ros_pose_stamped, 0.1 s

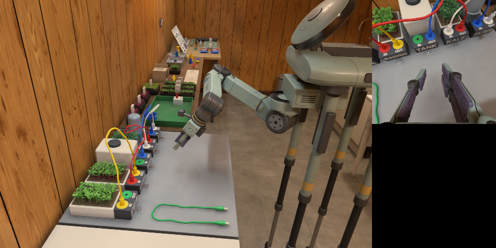R 668 135 137, 52 -15 -84, -29 -96 -2, 34. Base. Camera 560 1157 751, 7 -89 -45, -100 -9 2
pose: {position: {x: 0.6676, y: 0.1350, z: 0.1373}, orientation: {x: 0.948, y: -0.145, z: 0.282, w: 0.033}}
gripper: {position: 0.0342}
base: {forward: 0.0000, left: 0.0000, turn_left: 0.000}

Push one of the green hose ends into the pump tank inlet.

pose: {position: {x: 0.6325, y: 0.1838, z: 0.1377}, orientation: {x: 0.973, y: -0.121, z: 0.194, w: -0.017}}
